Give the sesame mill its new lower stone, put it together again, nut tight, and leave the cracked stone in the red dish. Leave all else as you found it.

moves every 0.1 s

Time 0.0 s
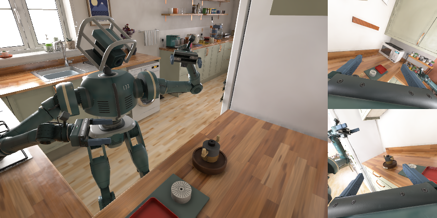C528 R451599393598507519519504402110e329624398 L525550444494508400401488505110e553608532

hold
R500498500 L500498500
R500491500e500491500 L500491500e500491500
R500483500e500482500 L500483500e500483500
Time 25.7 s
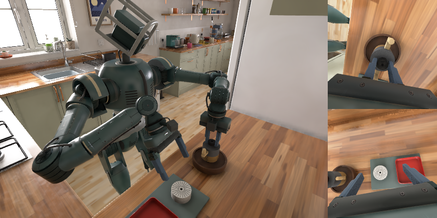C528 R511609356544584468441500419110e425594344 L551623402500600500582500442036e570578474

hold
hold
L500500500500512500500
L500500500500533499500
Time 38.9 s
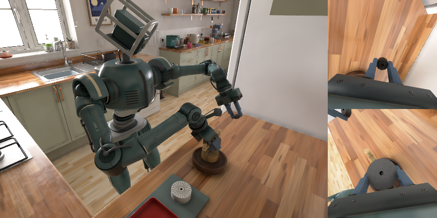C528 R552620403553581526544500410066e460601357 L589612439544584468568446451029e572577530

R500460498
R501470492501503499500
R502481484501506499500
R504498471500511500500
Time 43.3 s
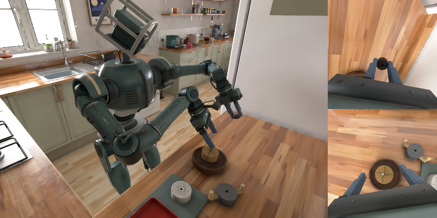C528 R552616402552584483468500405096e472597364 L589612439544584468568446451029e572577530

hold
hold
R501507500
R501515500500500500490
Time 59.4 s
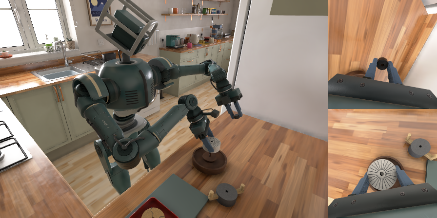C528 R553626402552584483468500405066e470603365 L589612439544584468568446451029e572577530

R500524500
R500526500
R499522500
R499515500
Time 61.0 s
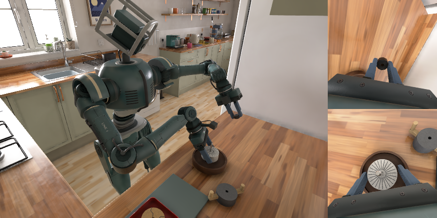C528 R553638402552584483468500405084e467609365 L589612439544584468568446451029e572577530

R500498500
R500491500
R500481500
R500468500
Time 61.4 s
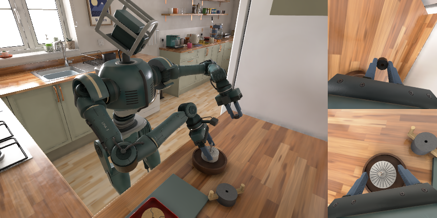C528 R553632402552584483468500405084e468607365 L589612439544584468568446451029e572577530

R500459501
R500454500
R500458497
R501468491
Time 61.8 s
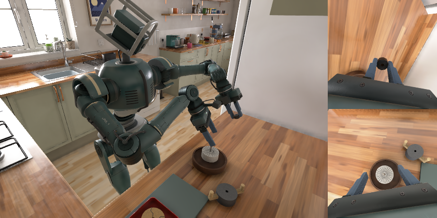C528 R553613401552584483469500405084e472598364 L589612439544584468568446451029e572577530

R502482482500500500512
R504498470
R506511461500499500500
R506518456500498500500
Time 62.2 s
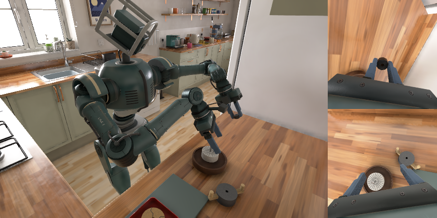C528 R555614387552584483470500405096e468596360 L589612439544584468568446451029e572577530

R506520454500496500500
R506518453500493500500
R506518455500492500500
R505519460500493500500
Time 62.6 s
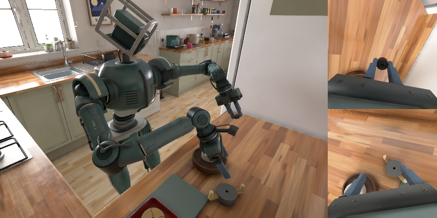C528 R557622367553584489479500402096e460599355 L589612439544584468568446451029e572577530

R504519467500494500500
R503520477500495499500
R502519487
R501514495
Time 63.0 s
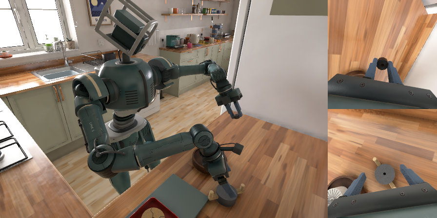C528 R558630358554584492485500401096e456601354 L589612439544584468568446451029e572577530

R500508499
hold
hold
hold
R500508500
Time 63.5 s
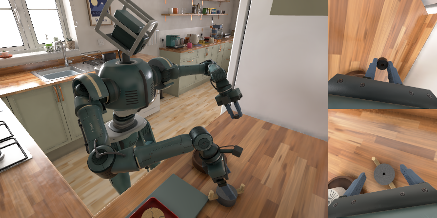C528 R558632358554584492485500401096e456602354 L589612439544584468568446451029e572577530

R500517500500499500490
R500527500
R500532500
R500527501
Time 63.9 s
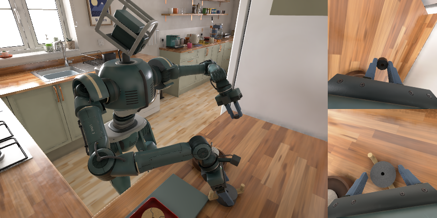C528 R558642358554584492486500401086e454607356 L589612439544584468568446451029e572577530

R500517500
R500508500
hold
hold
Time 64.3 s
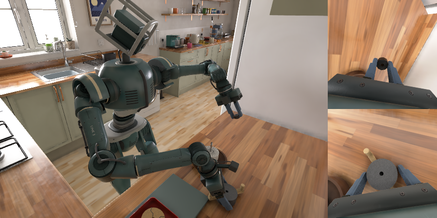C528 R558647358554584492486500401086e454609357 L589612439544584468568446451029e572577530

R500499500500500500460
R500499500500500500460
R500500500500500500460
R499500500500500500460
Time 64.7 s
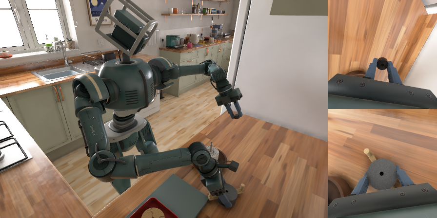C528 R558647358554584492486500401067e454609357 L589612439544584468568446451029e572577530

R499500500500500500490
R500500500500500500490
R500500500500500500490
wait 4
R500493500
R500485501
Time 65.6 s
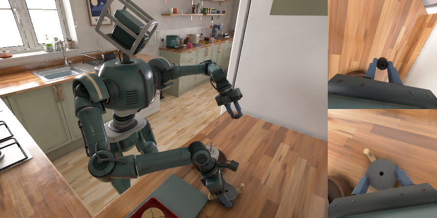C528 R558646359554584492486500401066e454609356 L589613439544584468568446451029e572577530

R500474504500497500500
R499467510500493500500
R498466516500489500500
R497470522500486500500
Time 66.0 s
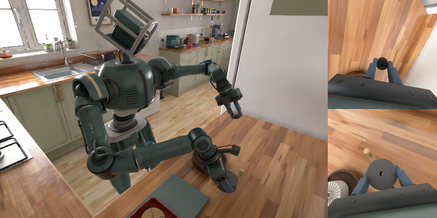C528 R558633364554584499498500400066e455604355 L589612439544584468568446451029e572577530

R497472525500483500500
R497473527500482499500
R497473527500482499500
R497474527500483500500
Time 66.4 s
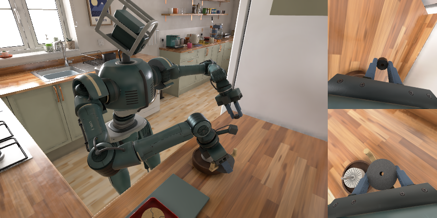C528 R556621375553584513525500403066e457599354 L589612439544584468568446451029e572577530

R496476529500484500500
R495480532500486500500
R495484537501489500500
R494490541501493500500
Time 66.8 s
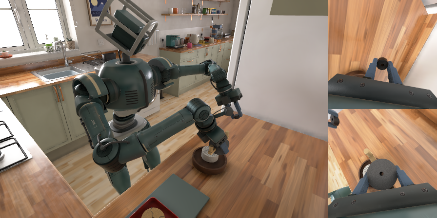C528 R554613390549584524543500410066e460596355 L589612439544584468568446451029e572577530

R495496538500497500500
R496502532
R497506521
R498509511
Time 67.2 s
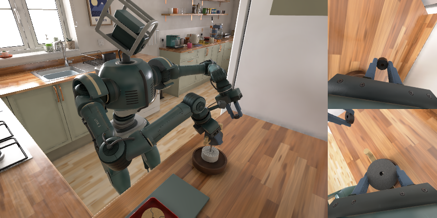C528 R553615403549584524544500410066e464597357 L589612439544584468568446451029e572577530

R499507503
R499505501
hold
R500500500
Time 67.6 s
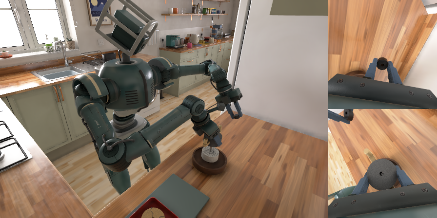C528 R553617403549584524544500410066e463598357 L589612439544584468568446451029e572577530

hold
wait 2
R500501500
R500502500
R500504500
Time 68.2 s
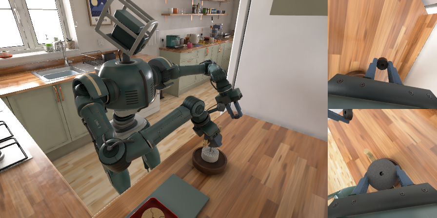C528 R553618403549584524544500410066e463599358 L589612439544584468568446451029e572577530

R499504500
R499504500
R500504500
R500504500
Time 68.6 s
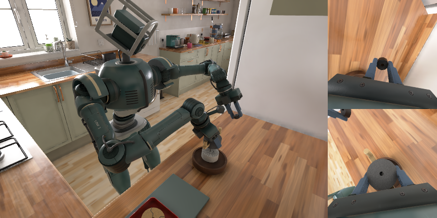C528 R553620403549584524544500410066e463600358 L589612439544584468568446451029e572577530

R500504500
R499503500
R499503500e499506502
Re500505502
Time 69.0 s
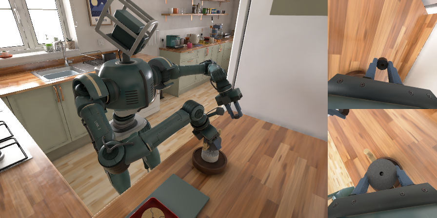C528 R553622403549584524544500410066e462601358 L589612439544584468568446451029e572577530

R500499500500500500500
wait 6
R500500500
R500501500
hold
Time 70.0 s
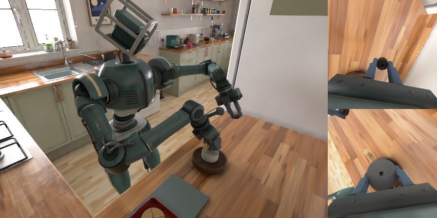C528 R553622403549584524544500410066e462602358 L589612439544584468568446451029e572577530

R500502500
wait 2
R500506500
R500512500
R500519500
R500527500
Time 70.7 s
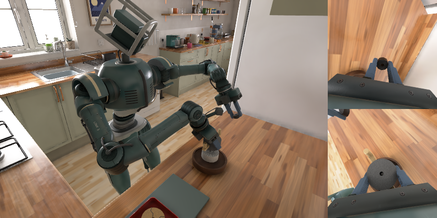C528 R553622403551582525544499410066e461603358 L589612439544584468568445451029e572577530

R500531500
R500531500
hold
hold
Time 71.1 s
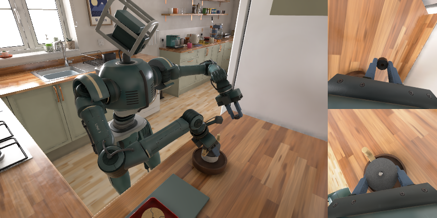C528 R553631403549584524544500410066e460606359 L589613439544584468568446451029e572577530

hold
hold
hold
hold
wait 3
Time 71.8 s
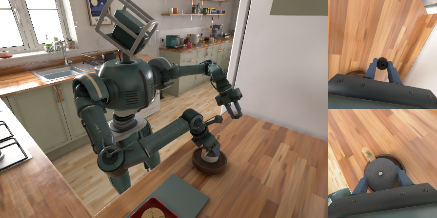C528 R553631403549584524544500410066e461606359 L589612439544584468568446451029e572577530

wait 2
R500501499
R500502499
R500504499
R500504500
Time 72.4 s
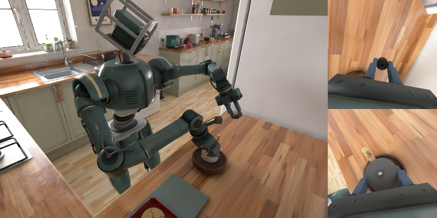C528 R553631403549584524544500410066e460606359 L589612439544584468568446451029e572577530

R500503500
R500499500
hold
hold
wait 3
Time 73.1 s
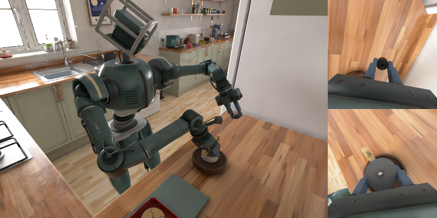C528 R553631403549584524544500410066e460606359 L589612439544584468568446451029e572577530

R500500500500500500510
R500500500500500500508
hold
hold
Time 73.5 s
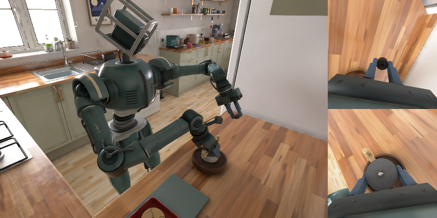C528 R553631403549584524544500410074e460606359 L589612439544584468568446451029e572577530

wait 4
R500501500
hold
hold
R500500500500499500512
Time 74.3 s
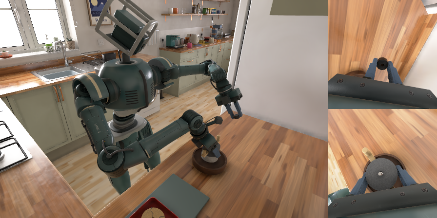C528 R553632403549584524544500410074e460606359 L589612439544584468568446451029e572577530

hold
R500500499500500500500
hold
R500500500
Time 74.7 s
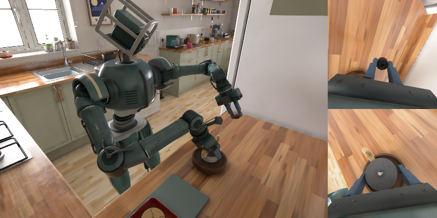C528 R553632403549584525545500410086e460606359 L589612439544584468568446451029e572577530

R500495501
R500488501
R500476500
R500464500
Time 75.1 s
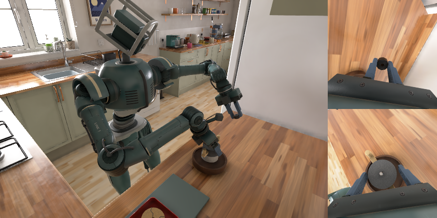C528 R553626403549584524545500410086e461604358 L589612439544584468568446451029e572577530

R497461497500502500500 L495500495501500502500
R492465493500503500524 L488500489503500504500
R484475484500507500500 L477501478506500508500
R476484476500511500500 L467502467508500512500
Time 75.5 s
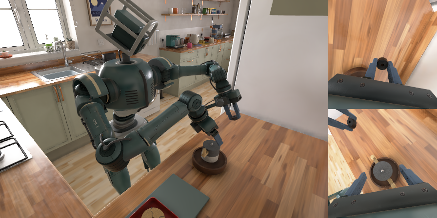C528 R549611400550584521539500408098e461596355 L584613434538588472572453449029e575576522

R469493470500513500500 L462501462510500513500
R465498466500515501500 L460501461510500514500e503492439
R463500465500516501500 L459501461510500514500
R462500465500516500500 L459501462510500514500
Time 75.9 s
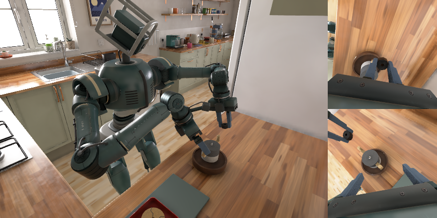C528 R534609385553584510518500402110e445596348 L567613417519597487579477444029e576574495

R462500464500516501500 L462502464509500514500
R463501465500515501500 L467503468508500512500
R467500469500514500500 L476507478505500508500
R471500474500512501500 L486510488503500505500
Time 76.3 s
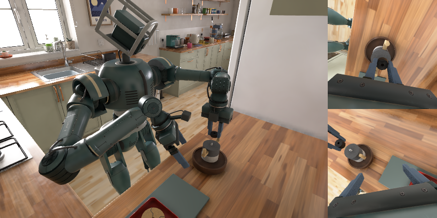C528 R518609370554584497495500400110e426596344 L552615404502600499581498442029e571574475

R479500481500509501500 L495510495
R488500488500505500500 L499508498
R494500494500503500500 L500505500
R498500498
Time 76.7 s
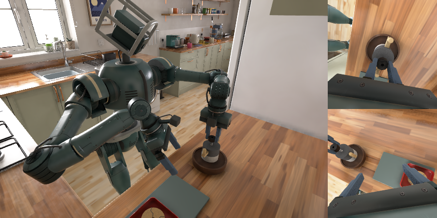C528 R511609364553584492485500401110e418595344 L550618402500600500581500442029e570576473

hold
hold
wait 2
L501501499
L501503499
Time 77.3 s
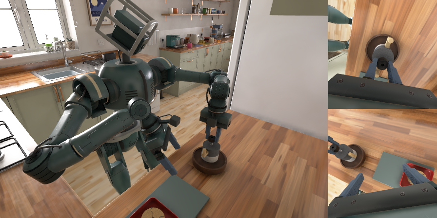C528 R511609364553584492485500401110e418595344 L551619402500600500582500442029e570576474

L501505500
L500506500
L500506500
L500505500
